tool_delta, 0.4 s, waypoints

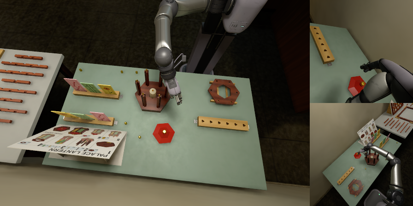R 110 616 287, 18 98 8, 29 3 -96, 81, tips 13 -10 103, 20 87 105, 6 90 105, -8 34 55. Base. Camera 865, 1 93 36, 100 -1 0

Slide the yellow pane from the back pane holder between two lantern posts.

R501500500t500500501i500502499m500500500r500500499 B505444482
